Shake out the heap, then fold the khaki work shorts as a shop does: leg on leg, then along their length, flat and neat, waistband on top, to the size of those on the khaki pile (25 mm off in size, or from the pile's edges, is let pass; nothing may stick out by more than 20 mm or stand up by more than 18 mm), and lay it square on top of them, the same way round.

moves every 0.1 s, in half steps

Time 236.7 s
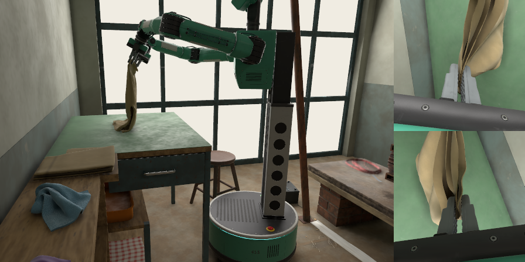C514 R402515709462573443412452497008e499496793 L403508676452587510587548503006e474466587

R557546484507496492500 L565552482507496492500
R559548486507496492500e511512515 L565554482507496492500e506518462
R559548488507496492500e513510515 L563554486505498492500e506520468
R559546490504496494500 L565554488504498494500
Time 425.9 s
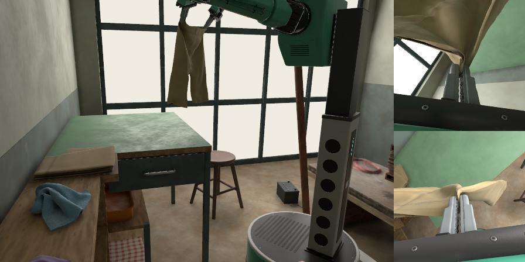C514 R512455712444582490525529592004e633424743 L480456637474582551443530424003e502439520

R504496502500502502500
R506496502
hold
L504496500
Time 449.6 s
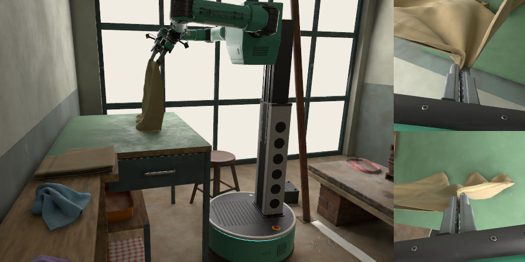C514 R423503756467581452457533584003e527458821 L446505676447581523508533406003e486451571

R514496501502500496500
L506498498
R502496498500500500500
hold
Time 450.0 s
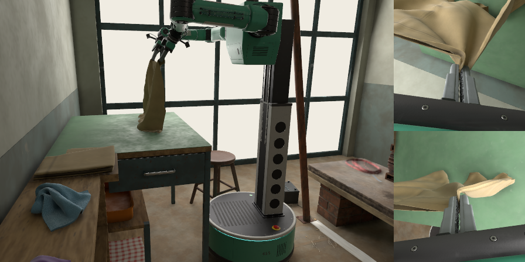C514 R425503756469582452458533584003e528458821 L448505676448582524509533406003e486451571

hold
hold
L502496496
L502498494
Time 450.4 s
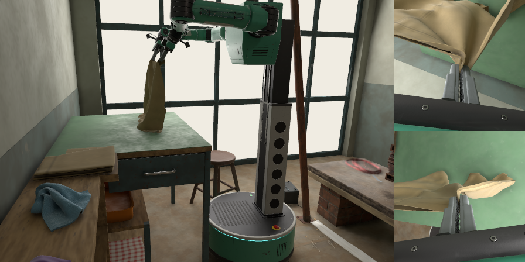C514 R425503756469582452458533584003e528458821 L448505676448582524509533406003e486451571

hold
L504498494
hold
hold
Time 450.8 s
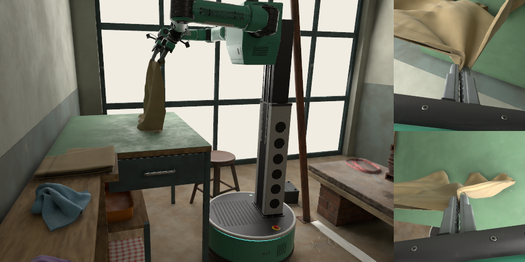C514 R425503756469582452458533584003e528458821 L448505676448582524509533406004e486451570

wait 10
R502486498500500502500 L502488496498500502500
R500474494500500504500 L500476494498500504500
R499456490500500504500 L499458490
R497440488498500504500 L497444486500500504500
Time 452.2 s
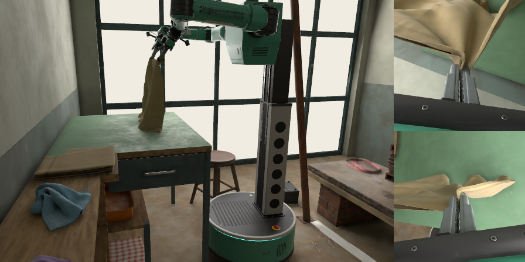C514 R424499755467581452457533584003e528458821 L447501675447581523508532406004e486448570

R493426484498500504500 L495434482500500504500
R491418481500500506500 L495428482498500504500
R489416479 L491422479498500504500
R489416477500500504500e471480486 L489422477498500506500
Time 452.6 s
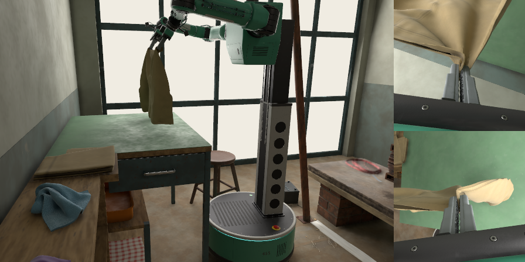C514 R422483752465580451456532584003e524456820 L445486672445580523507532406004e489440567

R488422475498500504500 L490430475
R488430473498500506500 L490440475500500504500
R488446473 L488454473500500504500
R486460473500500504500 L486468473498500506500
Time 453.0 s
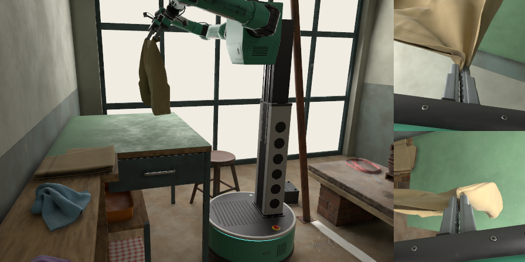C514 R419469747463578450455532584003e518453817 L442473667442578522506532405003e491434563

R480474471500500506500 L482484471498498506500
R476484466499502508500 L476494466498498506500
R469490460499502508500 L469498458495498508500
R461490451499502510500 L461496449495498508500
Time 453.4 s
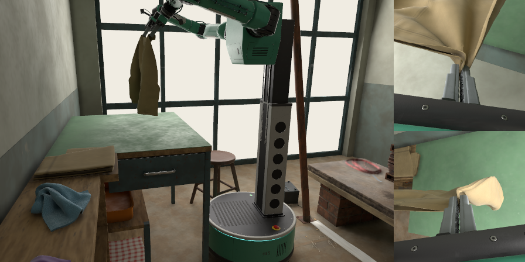C514 R413465740459576450454530584003e512451814 L436472660439576520506530405004e493434559

R454490443499502510500 L454496443495498508500
R448490436499502510500 L446498436495498508500
R440490432501502508500e433484451 L440498432495498508500
R436488430501502508500e433482447 L436498430497498508500
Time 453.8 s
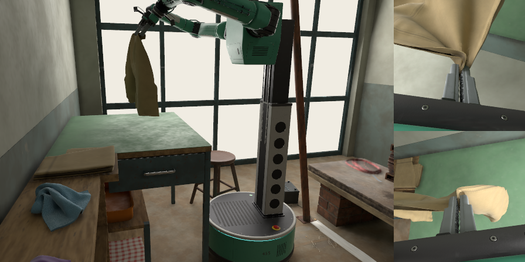C514 R401464727454574450454528584003e500449806 L424472648435574517505527404003e497436553

R433488427499502510500e432486441 L435496426497498508500
R433492425499502510500e430492435 L433496423495498508500
R431492423499502510500e429490427 L429496423495498508500
R429490421499502510500e433490423 L427496421495498508500
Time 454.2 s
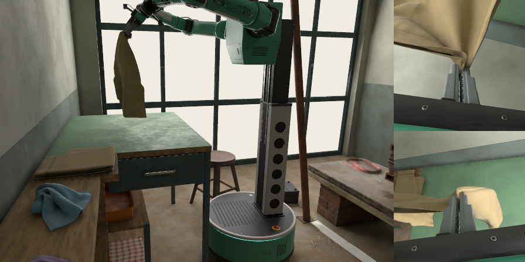C514 R388463713450571451453526585003e486446794 L411472634431571515505525403003e499439547

R427490423499502510500e437492420 L427498421495498508500
R429490423501502510500e441494416 L429498423495498508500
R431490427501502510500e444496412 L431498425495498508500
R434492430499502510500e448498410 L435498428495498508500
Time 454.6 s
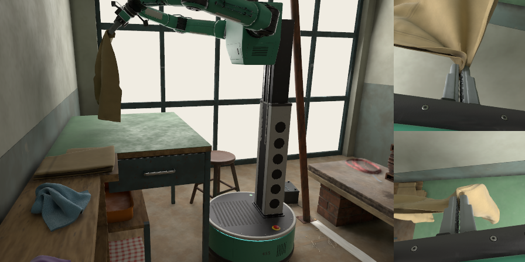C514 R370462695445568451452523585003e474444777 L393472616428568512505522403003e500442545

R438492434499502510500e458498413 L438498432497498508500
R442492440499502510500 L444498438497498508500
R447490446501502510500 L450498445495498508500
R455492453501504510500 L455498451495498508500
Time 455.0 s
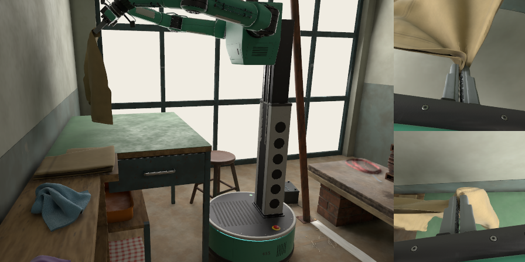C514 R357461681441565451452520585003e466444760 L379472603424565509505520402004e499445546

R462492461499504510500 L463498459495498508500
R470492470499502510500 L470498468495498508500
R481494481499502510500 L479498479495498508500
R489494489499502508500 L489500485495498508500
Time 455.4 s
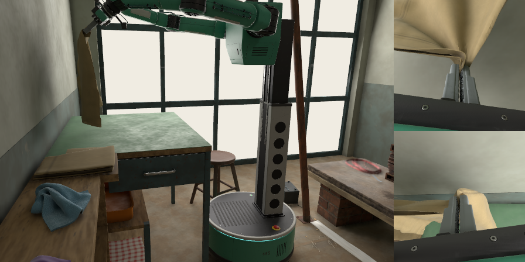C514 R349461674436561452452518586003e463445750 L372473595421561507505518402004e498446547

R496500496 L498506494
R502508500 L504512498498498502500
R506520502500500502500 L504518500
R506526504 L504524500
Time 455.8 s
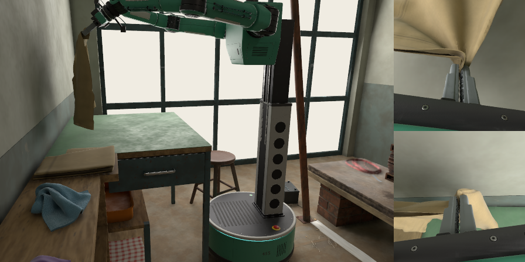C514 R348463673435559452452517586003e463446749 L371475594420559505506517402004e498448547

R511534511500500498500 L509532509502500498500
R519538519500498496500e505516518 L519540517502502496500
R530542530500498494500 L530546530502502494500
R539546543500498494500 L537546541502502494500
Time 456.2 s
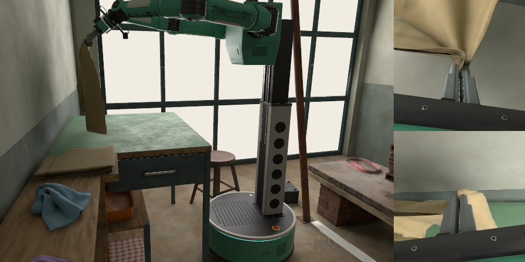C514 R351471677437561452452518586003e464449755 L374484598421561508505518402004e498451546

R543548549501496492500 L541544545502502494500
R543546551499496492500 L541542547504502494500e496516504
R541540549499498492500 L539538545504502494500e496510506
R537536547501498492500 L535534542504504494500
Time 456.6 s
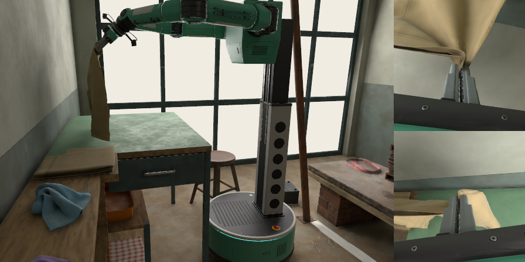C514 R359481687441564450452521585003e468454768 L382493608424564511504521402004e498454546

R537534547501496492500 L535530544504504494500
R535528548499496492500 L535524546504504494500
R537530551499496492500 L535524546504504494500
R537528549499496492500 L537522547504502494500
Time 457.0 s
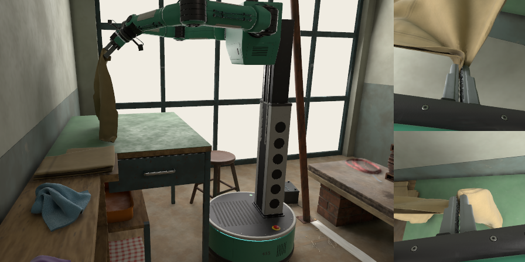C514 R365488697446567449451525584003e473458777 L388500618427567515502524403004e498457547

R539526547499496492500e524514536 L537520545504502494500
R541526545499496492500e522510534 L539520543504504494500
R545528541500498494500e526512536 L544518539504502494500
R550530539502500494500e530512538 L548518537502500494500
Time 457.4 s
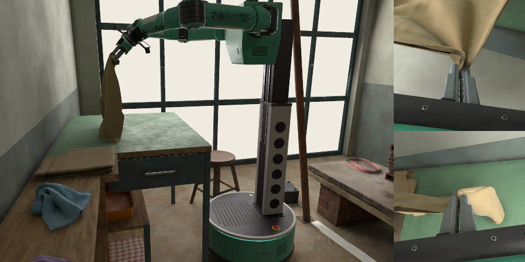C514 R373495707451569447450528582003e480460787 L396505627430569519502528404003e497459548

R551528541502500494500e532510538 L552514537502500494500
R553528542502500494500e534508538 L554516540502500494500
R552528539500500494500e532510534 L552514537500500494500
R548526533500500494500e526506528 L546514531500500494500
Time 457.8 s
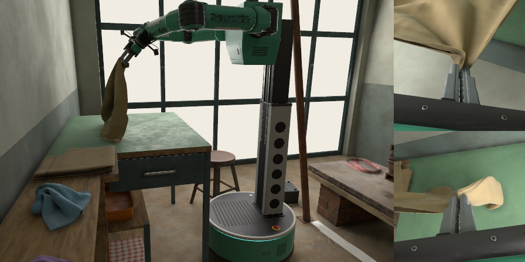C514 R383502716454572448452529583003e488462796 L406509636433572519503529404003e496460549

R536518524502498494500 L535508522502502494500
R525512514502498494500 L525506514
R514502505 L514500505500500498500
hold
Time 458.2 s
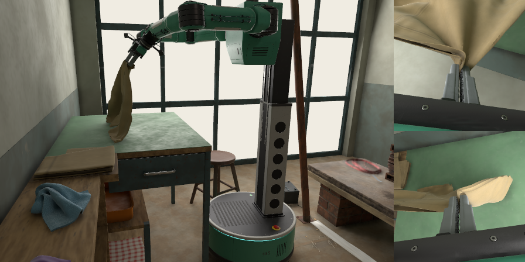C514 R388505719457574448452530583003e491462799 L411511640436574520504529405003e496461550

hold
hold
hold
hold
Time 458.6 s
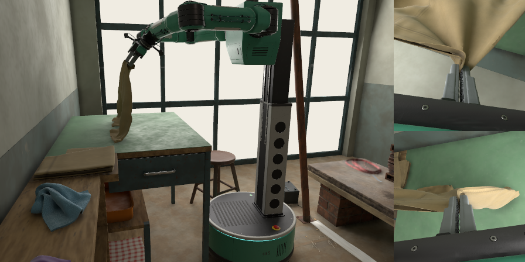C514 R388505720457574448452530583003e491462799 L411511640436574520504529404003e496461550

hold
hold
hold
hold
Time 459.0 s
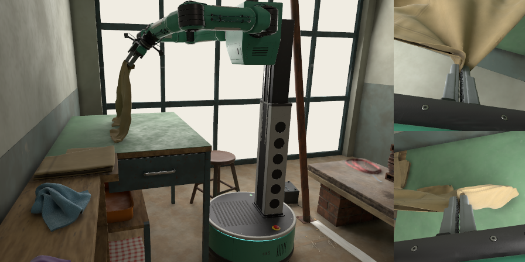C514 R388505720457574448452530583003e491462799 L411511640436574520504529404003e496461550

hold
hold
hold
hold
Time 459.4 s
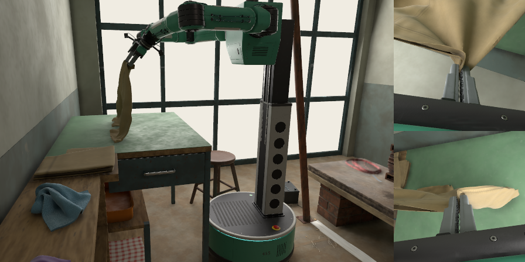C514 R388505720457574448452530583003e491462799 L411511640436574520504529404003e496461550

hold
hold
hold
hold
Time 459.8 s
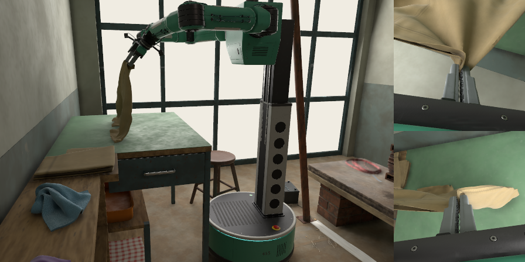C514 R388505719457574448452530583003e491462799 L411511640436574520504529404003e496461550

hold
hold
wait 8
R510502499500500498500 L510502497502500498500
R518510499502500494500 L518508499504500494500
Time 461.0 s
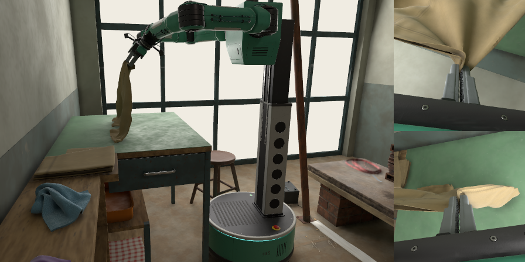C514 R389506720458575448453530583003e491462799 L412511640437575521504530405003e496461550

R530522500503500492500 L530518500505500492500
R538532501501500492500 L540526501502502494500
R548542503500500494500 L548536499502502494500
R556548502500498494500 L554542500504500494500
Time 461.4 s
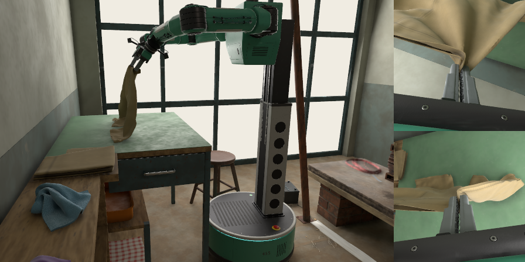C514 R397514720462577449454532583003e494464802 L420518640441577523505532406003e497464547

R562554502501498492500 L560546500504500494500
R566558500501500492500 L564548500502502494500
R568558500501500492500 L566552498503502492500
R566558500500498494500e519508513 L566554498505500492500
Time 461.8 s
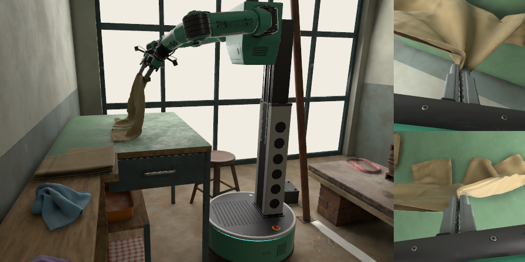C514 R410527721466579449456534583003e500467806 L433529641445579526506535406003e501471543

R564558502501498492500 L562552498504500494500
R560552500501498492500 L560548500502500494500
R558550500501500492500 L558546500503500492500
R558548500501500492500 L556546498505500492500
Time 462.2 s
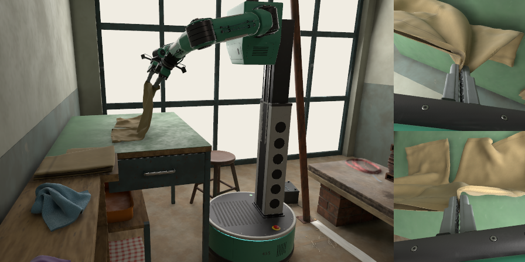C514 R422539721471581449457536583003e505468809 L445540641449581528508537407003e505478540

R558548498501498492500 L556548496505502492500
R558550498501498492500 L558550496504502494500
R560550496503500492500 L558550496502500494500
R560550496503500492500 L560552496503500492500
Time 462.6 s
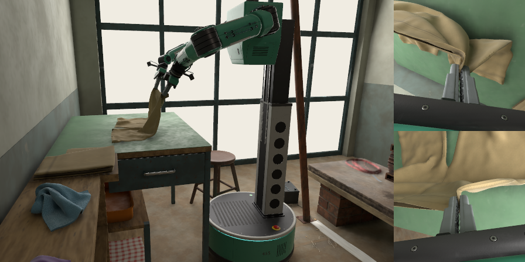C514 R434550720476583450459538583003e508471811 L457551641453583530509539408003e510485537

R560550498501500492500 L560552496505500492500
R558550498501500492500e504506502 L558550496505500492500e523528489
R556546498501498492500 L556550496503500492500e521526491
R554546498501498492500 L554550498502502494500e520526493
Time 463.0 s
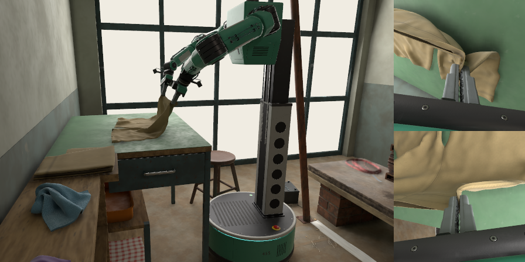C514 R446561720481585450461540583003e510472812 L469562640458585532511540409003e515492535

R552546499501500492500 L552548497504502494500
R550542501501500492500 L550544497505500492500
R550542501503500492500 L548544499503500492500
R548544503503500492500 L548546499502500494500
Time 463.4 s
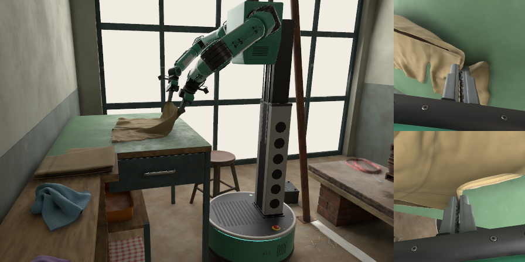C514 R456571721486586451463542583003e511475812 L479572640462586535512542410003e519498534

R548546503501500492500 L548548499502500494500
R548546503500498494500 L548546499504500494500
R546542503500498494500 L544542501505500492500
R540536503500500494500 L540538501503500492500
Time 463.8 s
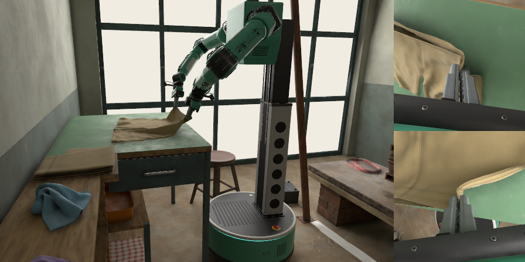C514 R465581721491587451465543583003e512478812 L489582641466586537515544411003e525505534

R530526502503500492500 L530528500502500494500
R520518501503500492500 L520518499502500494500
R512508501 L512508499
hold
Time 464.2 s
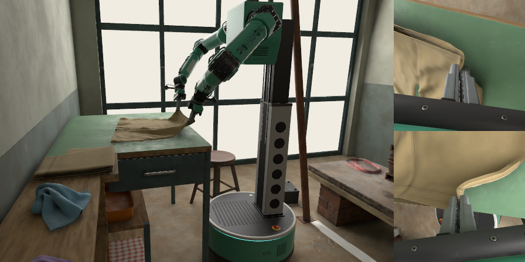C514 R469585722495587452467544583003e511480811 L492586641469587538516545412003e527507534

hold
hold
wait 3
R506502502 L506502498500502498500
R512508505502502498500 L510508503500504496500
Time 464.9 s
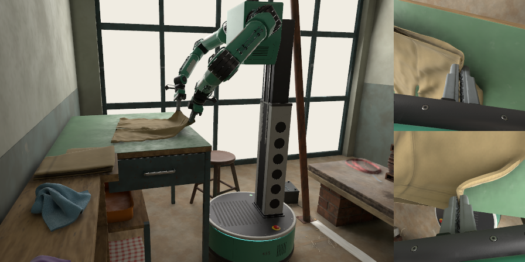C514 R469585722495587452467544583003e512480811 L492586641470587539516544412003e526507534

R519514509502502496500 L516516507498502494500
R525520514502502496500 L521522511498502494500
R529524518502502496500 L525526514498502494500
R531526518502502498500 L525526514498504496500
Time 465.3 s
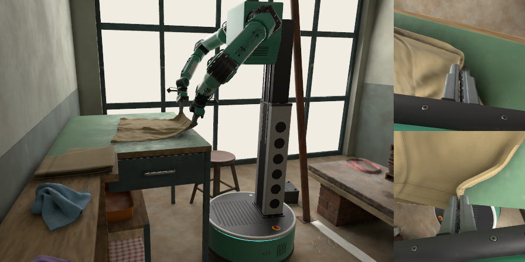C514 R474590725497588453469544585003e513481812 L496591644475589538516543411003e525509537

R531524518502502498500 L523526512498504496500
R529522516502502496500 L523524512500502494500
R527520514502502496500e500502500 L521520509500502494500
R525518512502502496500e498504498 L522518507500502494500
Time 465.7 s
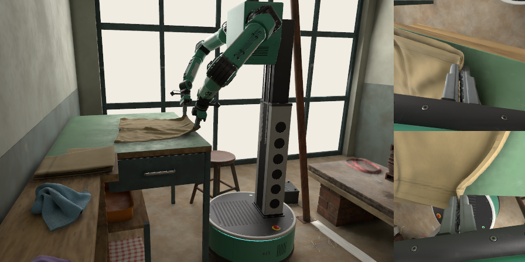C514 R480595728498589454472544585003e514482812 L500596647478590539516542411004e525513540

R523516512e500502500 L522518507
R525516512502502498500 L522518507498502496500e493506514
R523514510502502496500 L522516507498502494500e489504513
R521512509 L518512505
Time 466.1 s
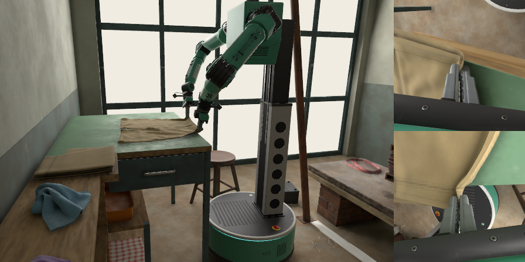C514 R484599731499589455474543586003e515482812 L504600649482591538517541410004e525515542

R516508507500500496500 L514510503500500494500
R512504505 L510506501
R506502502502500498500 L508502501500502496500
L506500498
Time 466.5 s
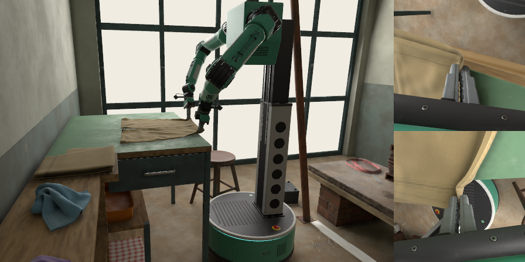C514 R486601732501589455475544586003e515483812 L506601649485591539518541411004e524516543

hold
R502496498
hold
hold
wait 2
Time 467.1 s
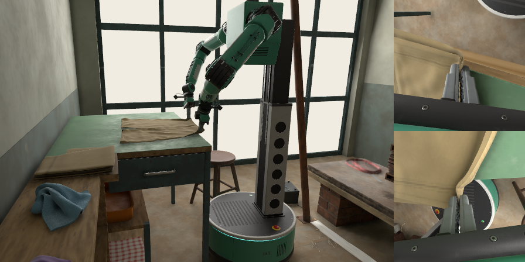C514 R486600732501589455475543587003e515483812 L506602649485591539518541411004e524515543

Re502502502 Le496500500
Re504506504 Le494504498
Re506508506 L502496496e494508496
Re507510509 Le494512494
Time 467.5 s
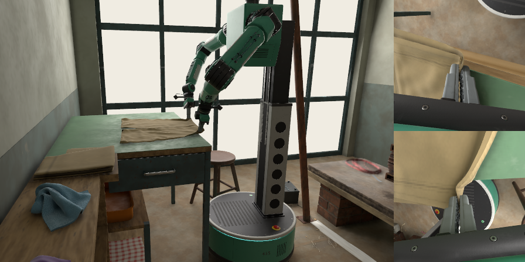C514 R486601732501589455475543586003e516484813 L505601649485591539518541411004e524517543

R502494500e509512509 Le492514493
R500494498500500500500e511514511 Le492516493
Re513516511 Le490516493
Re513518511 Le490518493
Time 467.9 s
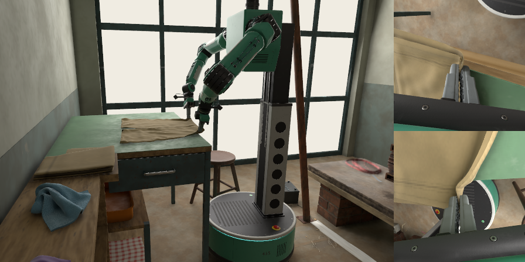C514 R486600732501589455475544586003e519487815 L505601649485591539517541411004e522520541

Re515520511 Le491520491
Re517520511 Le491522491
Re517522511 Le490522493
Re517522511 Le490522493
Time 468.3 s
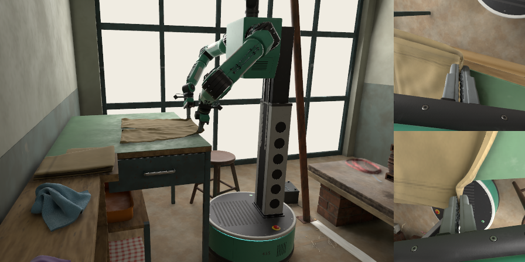C514 R486600732501589455475544586003e522491818 L505601649485591539518541411004e521525539

Re517524509 Le488522493
Re519526509 Le488522493
R500496498e517526509 Le488522495
Re518526507 Le490520495
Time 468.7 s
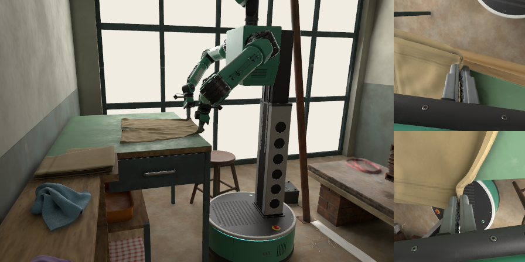C514 R486600732501589455475543586003e526496820 L505601649485591539518541411004e519531538

R500496498500500500500e516526507 L502498496e490518495
Re516522507 Le490516495
Re514522505 L504500496e492516497
Re512518505 Le492514499
